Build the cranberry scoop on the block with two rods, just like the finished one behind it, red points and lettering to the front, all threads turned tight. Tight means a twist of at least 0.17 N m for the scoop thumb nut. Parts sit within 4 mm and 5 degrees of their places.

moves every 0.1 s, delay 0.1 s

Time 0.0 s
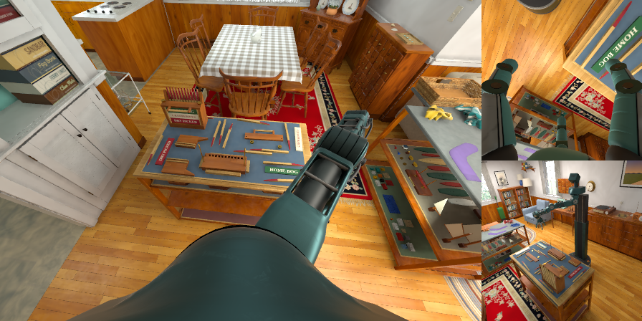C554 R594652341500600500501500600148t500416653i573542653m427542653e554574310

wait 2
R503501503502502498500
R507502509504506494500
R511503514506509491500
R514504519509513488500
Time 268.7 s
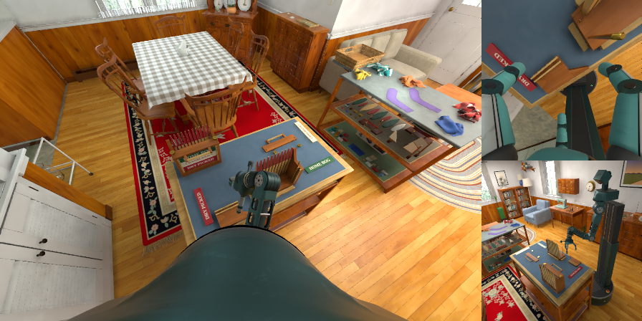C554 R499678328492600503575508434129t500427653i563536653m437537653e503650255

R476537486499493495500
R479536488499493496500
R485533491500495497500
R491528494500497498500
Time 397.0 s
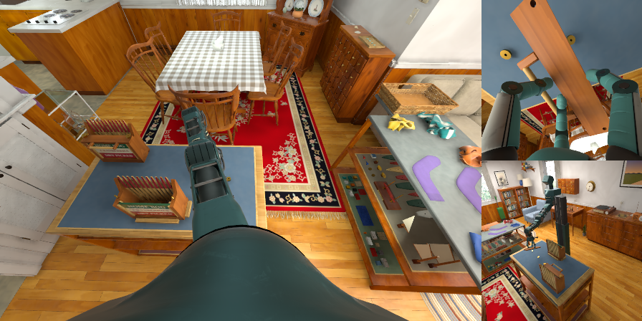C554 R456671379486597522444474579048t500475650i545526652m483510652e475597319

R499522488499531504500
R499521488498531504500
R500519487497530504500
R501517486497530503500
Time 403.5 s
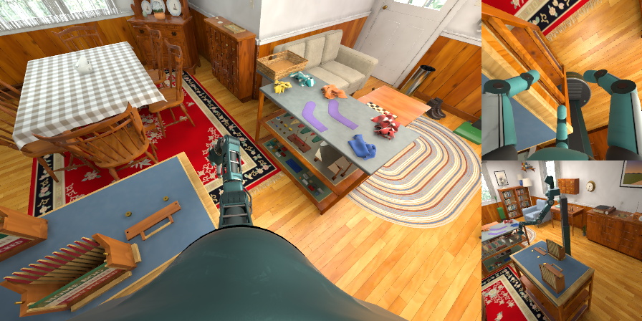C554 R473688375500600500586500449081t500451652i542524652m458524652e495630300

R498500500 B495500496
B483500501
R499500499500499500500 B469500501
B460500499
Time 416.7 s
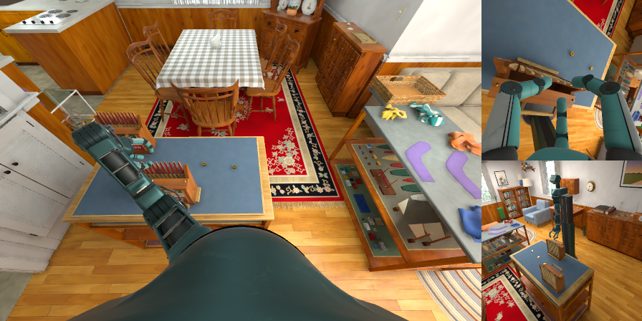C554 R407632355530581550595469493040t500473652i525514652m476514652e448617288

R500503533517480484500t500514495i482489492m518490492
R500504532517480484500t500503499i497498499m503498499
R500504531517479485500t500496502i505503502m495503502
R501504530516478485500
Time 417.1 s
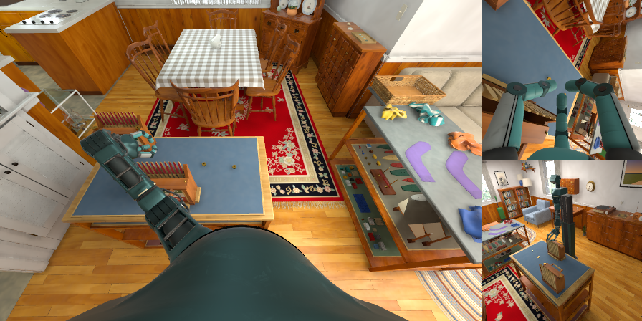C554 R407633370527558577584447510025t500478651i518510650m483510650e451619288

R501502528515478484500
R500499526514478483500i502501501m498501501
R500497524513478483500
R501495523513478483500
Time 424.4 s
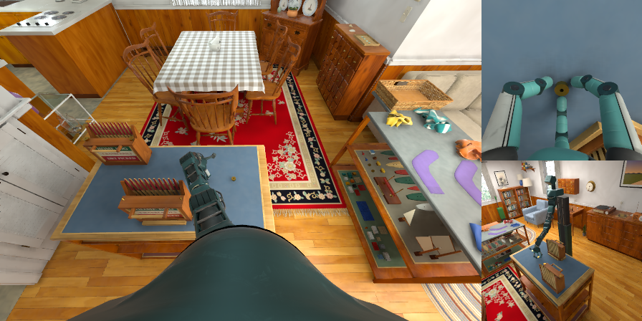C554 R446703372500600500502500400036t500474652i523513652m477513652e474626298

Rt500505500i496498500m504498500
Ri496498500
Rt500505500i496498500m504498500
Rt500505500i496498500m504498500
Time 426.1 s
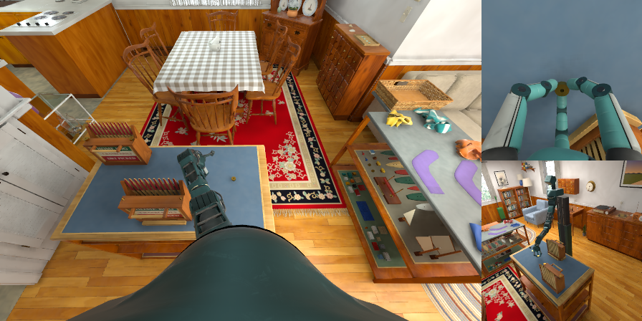C554 R443695372500600500503500400019t500483652i516509652m484509652e473628296

R462461489499492500500
R459460488499492500500
R460460486499492500500
R461458485499491500500
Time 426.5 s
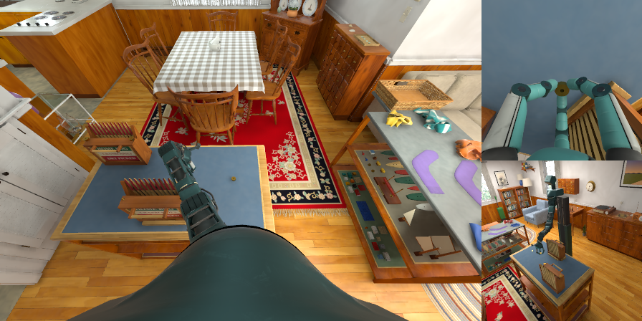C554 R427678367501600499514499401019t500483652i516509652m484509652e465624295

R462459483500491500500
R463458482500491501500
R463459481500491501500
R463459480500490502500
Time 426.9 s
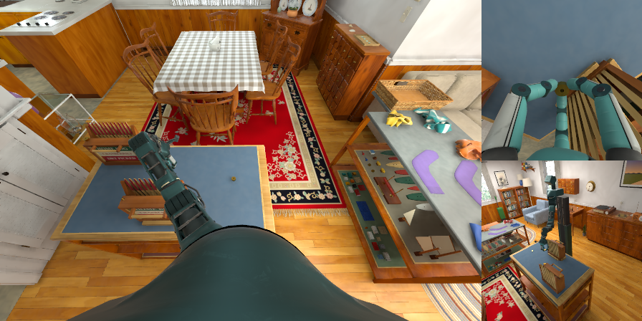C554 R410660359500600500527500404019t500483652i516509652m484509652e456618294

R464460478500490502500
R465461475501490501500
R465463472501489501500
R466468466501488502500
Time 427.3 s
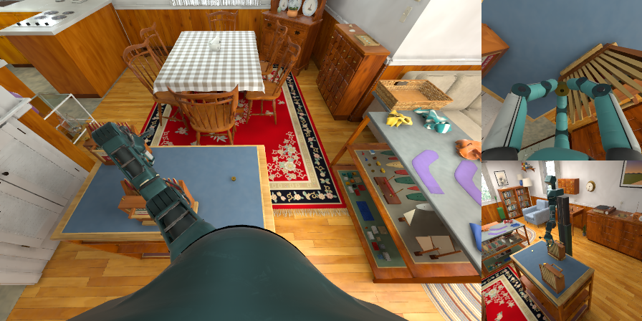C554 R395643349498600501542502409019t500483652i516509652m484509652e447612291

R468475461501488501500
R474491455500487500500
R481508452500486499500
R492526456500487498500
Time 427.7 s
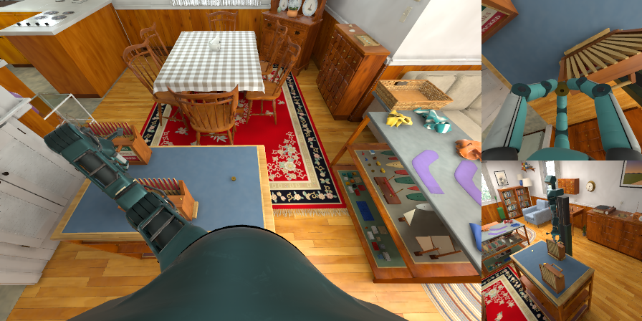C554 R382635331497600502558503419019t500483652i516509652m484509652e441613283

R499535464500489497500
R502535478499492498500
R502530491499495499500
R502521499
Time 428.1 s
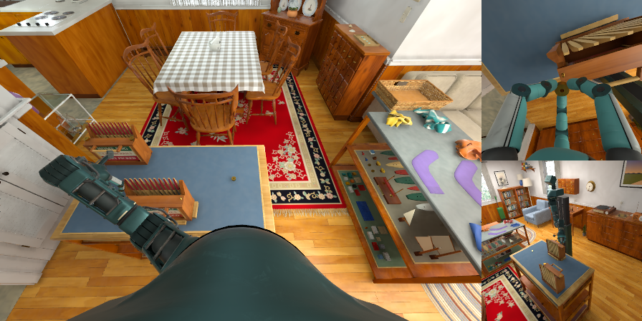C554 R381649319500600501570501428019t500483652i516509652m484509652e445622276

R501513501
R500506501
R500502500
hold
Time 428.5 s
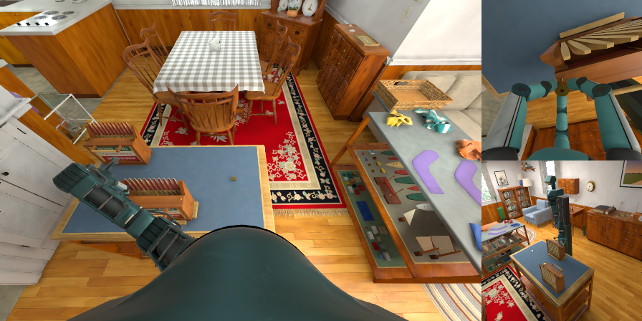C554 R381654318500600501571501429019t500483652i516509652m484509652e446623275

hold
hold
R500501502501500499500
R500502503
R500502501
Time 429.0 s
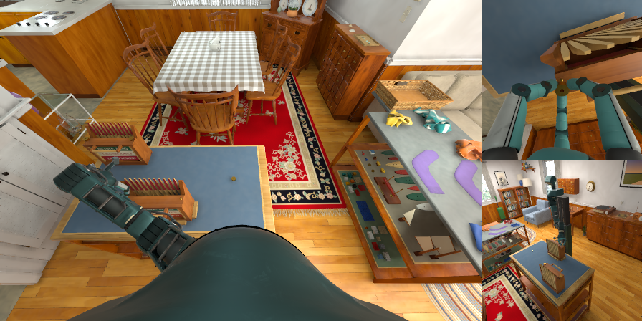C554 R381655319501600502570501429019t500483652i516509652m484509652e446623275

R501502500501500500500
R501503500
R501502500
R501501501
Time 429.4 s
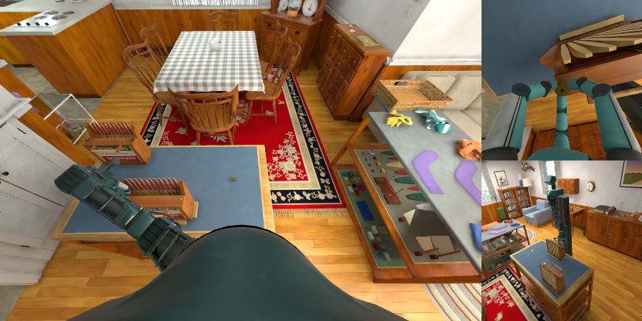C554 R382656319501600503571501429019t500483652i516509652m484509652e446624275

R500501501
R499501501t500508497i489493494m509494496
hold
R498502500
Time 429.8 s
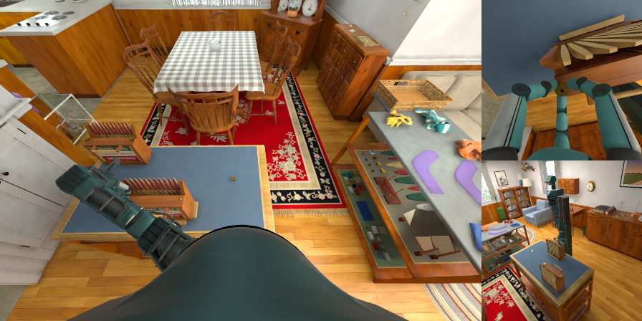C554 R381656320501600503571501429019t500483652i516509652m484509652e446624275

R498502499
R499502498
R500503498
R501502499
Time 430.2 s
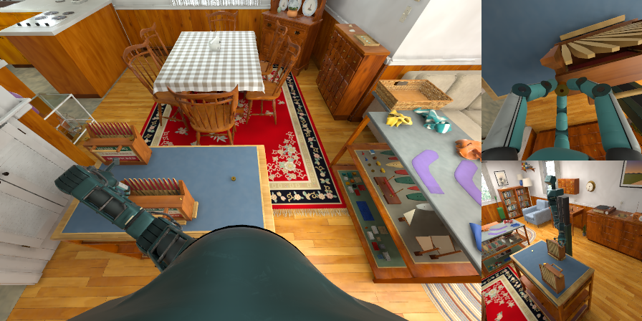C554 R381657319501600503571501429019t500483652i516509652m484509652e446624275

R502500500
R502501501i490493494m509493495
R501503501i490493494m509493495
R500503501i490493495m509493495
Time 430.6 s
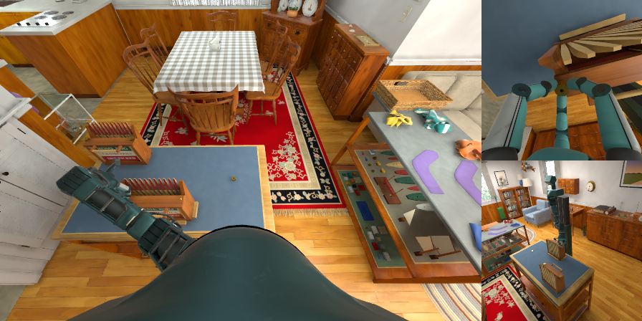C554 R382657319501600503571501429019t500483652i516509652m484509652e447624275

Ri490493495m509493495
Ri491493495m509493495
Rt500508496i490493494m509493495
Ri490493494m509493495
Ri491493495m508494496
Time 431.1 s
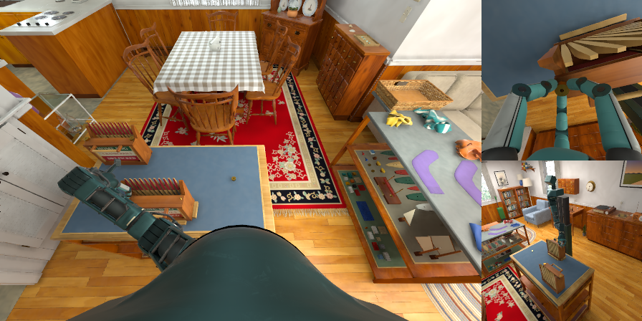C554 R381658319501600503571501429019t500483652i516509652m484509652e447624275

R500500500500501500500i490493494m509493495
R500500500499507501500i490493494m509493495
R501500500498515501500i490493494m509493495
R500500500498523501500i490493495m509493496
R500500500500530500500i491493495m509493495
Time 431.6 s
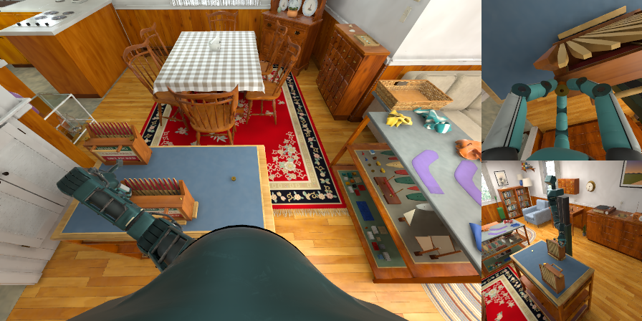C554 R381658319500600501559500419019t500483652i516509652m484509652e445623274

R500500499501536500500i491493495m508493495
R500500499502541500500i491493495m509493495
R500499498502545501500i491493495m508493495
R500499498502546501500i491493495m508493495
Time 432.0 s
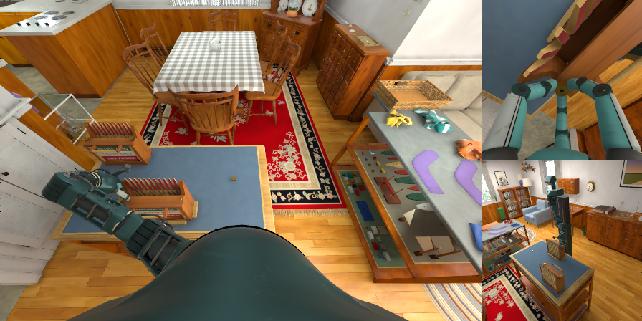C554 R382658319500600502506502400019t500483652i516509652m484509652e439617273

R500499498502545502500i491493495m508493496
R500499498502543502500i491493495m508493496
R500499498501539502500t500509496i491493495m508493496
R500499498500534502500t500507497i493495497m506494497
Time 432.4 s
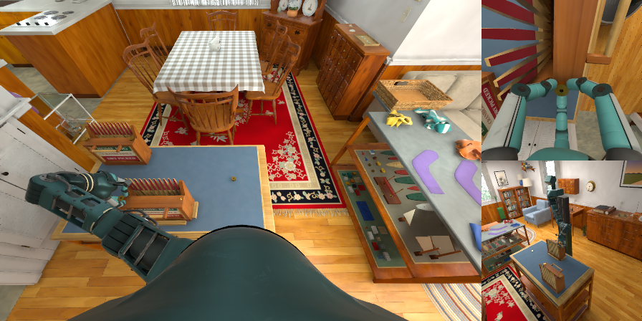C554 R382658318500600505444504417019t500483652i516509652m484509652e431605275

R500499498500526501500t500502499i498498499m502498499
R500499498500517501500t500499500i501500500m500500499
R500499498500501500500t500499500i501501500m499501500
R500499499500485499500t500498500i502501500m499501500
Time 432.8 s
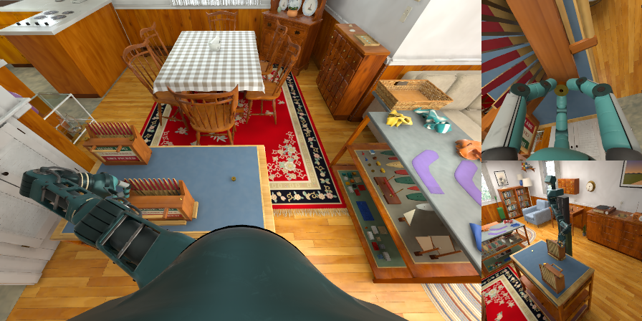C554 R382658318500600506420503440022t500481653i516509652m483510652e428597277

R500500499500471499500t500498500i503501500m498501500
R500500499500462498500i501501500
R500500500500454497500t500500499m499500500
R500500500500449497500
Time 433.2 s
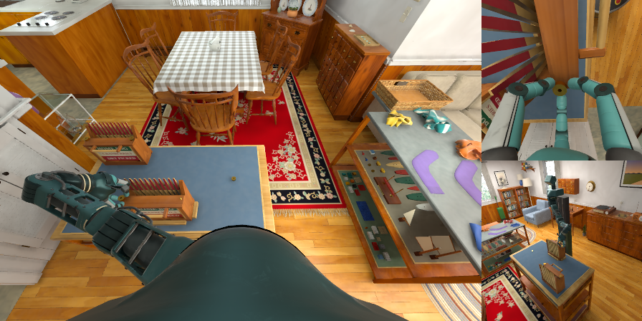C554 R381658318500600505455505411027t500477653i518511652m481511652e435612273

R500501500500447497500
R501500500500448497500
R501500500501452498500
R501500500501457498500t500500499i499499501m502499501
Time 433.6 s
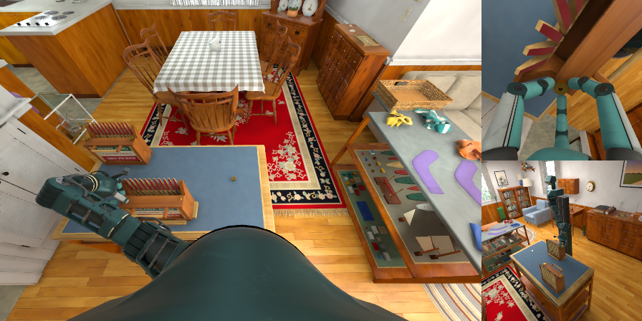C554 R381658318500600505531505405027t500478652i518510652m481511652e444623271

R501500500500466498500t500499500i497498501m504498500
R500500500500477499500
R500500501500496500500t500499501i495497500m505497500
R500500501500514501500i500500499m504498500
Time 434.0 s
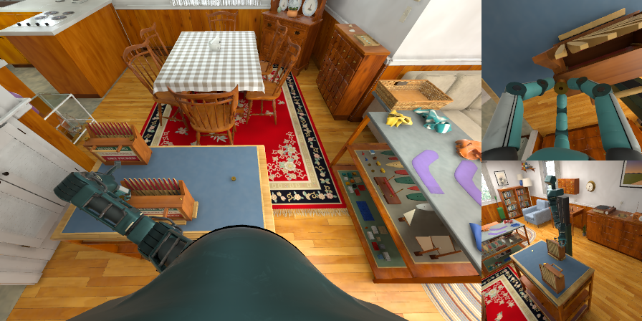C554 R381658318500600506568505427024t500477652i517510653m484509652e447626273

R500500500500529501500t500499500i500500499m504498500
R499500500500539502500t500502499i495497498m503498498
R499500501500546503500t500506498i491495497m507496496
R500500501500551503500t500509496i487493494m511494493
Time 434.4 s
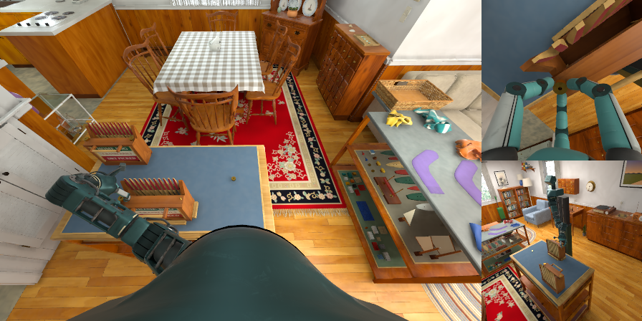C554 R381658318500600506528505404022t500477652i515509652m486508653e442621271

R500500501500553503500
R500500501500553503500t500508497m511493494
R501499501500549503500
R502499501500543502500
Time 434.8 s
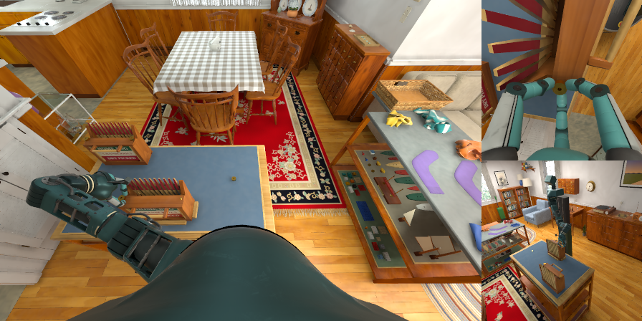C554 R381658318499600506452505412019t500478652i513508652m486508652e433608274

R502499500500533502500
R502499500500524501500
R503500500500513501500
hold
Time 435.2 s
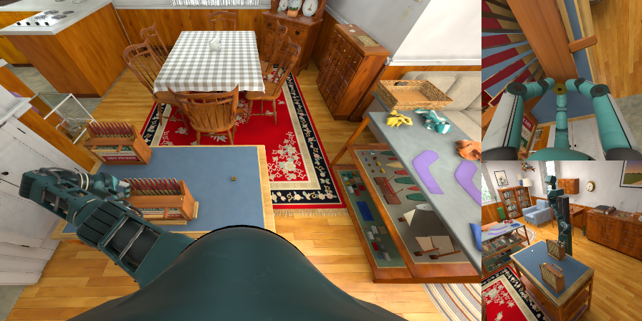C554 R381658318500600507419504442019t500478652i514508652m486508653e428595277

R503500499499501500500
hold
hold
hold
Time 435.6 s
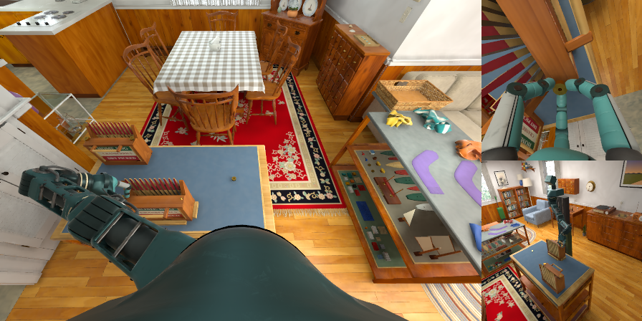C554 R382658318500600506417503444019t500479652i514508652m486508653e427594277

Ri489495495
Ri489495495
Ri489495495
Ri489495494
Ri488496494
R502500500500497500500t500505498i492497496m508495495
R503500500500489500500t500501499i498499499m502498499
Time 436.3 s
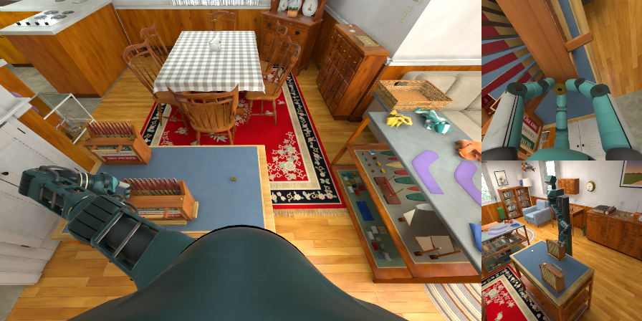C554 R382658318500600506418503443019t500479652i514508652m486508653e428594277

R503500499500480499500t500499500i501500500m499500500
R502500499500469498500t500498500i501501500m499501500
R501500500499460498500t500497500i502501500m499500499
R501501500499453497500t500498500
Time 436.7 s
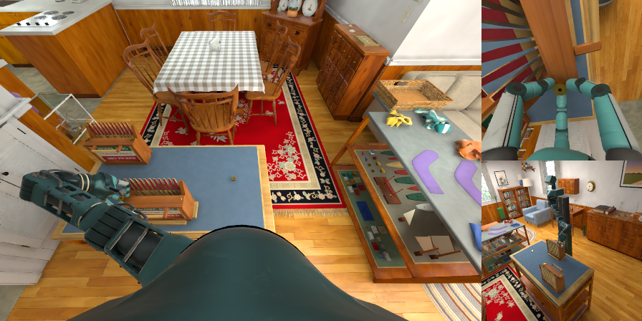C554 R381658318500600506442505418023t500477652i515509652m484509653e433609274

R500501500500449497500t500501500
R500501499501447497500t500503500m499500500
R501500500501447498500t500502500i502501500m498501500
R501499500500452498500i503502500m496502500
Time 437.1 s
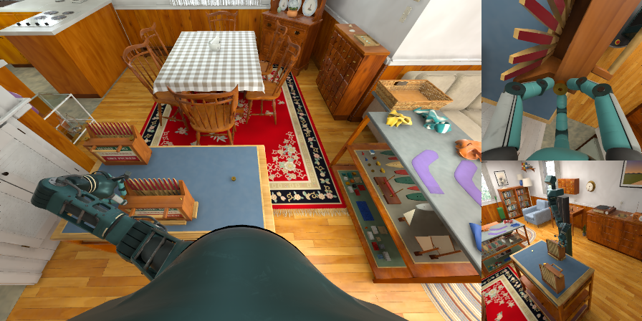C554 R382658318500600506515506401024t500478652i516509652m483510653e443622271

R501499500500458498500t500498501i497498500m503498500
R500500500500467498500
R500501500500479498500
R500500500500498500500i500500499m505497500
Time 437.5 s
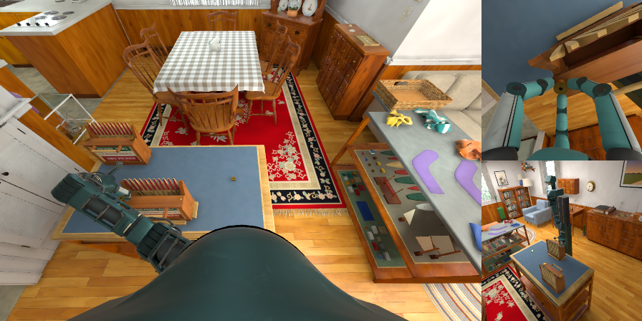C554 R381658318500600506566504425024t500476653i516509653m484509653e447626273

R500500500500516501500i500500499m505497500
R500500500500530502500t500502500i497498499m503498499
R499500501500539502500t500506498i492496497m506496496
R500501501500546502500t500509497i488493495m510494494
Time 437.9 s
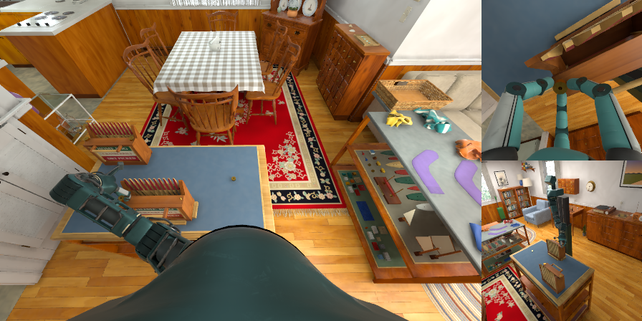C554 R382658318500600505542505409022t500476653i516509652m486508653e444623272

R500500501500551503500t500509496i488493494m511494493
R500500501500553503500
R500499501501553503500i491495496
R500499501501548503500
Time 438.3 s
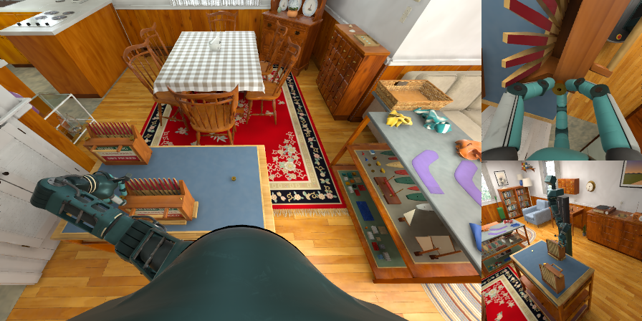C554 R382658318500600505468505405019t500478652i513508652m487508652e435612273

R501499501500542502500t500505498i494497497m508495496
R502499501500533502500t500502499i498499499m502499499
R502499501500521501500t500499500i501500500m499500500
R502499501500502500500t500498500i501501500
